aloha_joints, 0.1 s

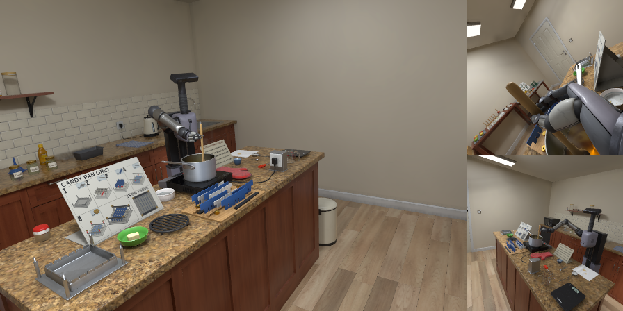R joints 133 38 24 91 1 39 46, 706 -238 296, 86 50 -5, 50 -87 -3, 10, tips 13 23 105, 20 45 105, 7 46 104, -9 37 46. Torso joints 827. Base. Camera 2353 -1129 657, -80 54 -26, 58 81 -8
[2.328, 0.658, 0.421, 1.587, 0.013, 0.673, 0.805, 0.12, 0.013, 0.023, 0.105, 0.020, 0.045, 0.105, 0.007, 0.046, 0.104, -0.009, 0.037, 0.046, 0.827, 0.000, 0.000, 0.000]

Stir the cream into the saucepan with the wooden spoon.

[2.451, 0.847, 0.341, 1.703, -0.117, 0.631, 0.790, 0.00, 0.016, 0.053, 0.093, 0.017, 0.033, 0.100, 0.004, 0.033, 0.097, -0.009, 0.037, 0.046, 0.827, 0.000, 0.000, 0.000]
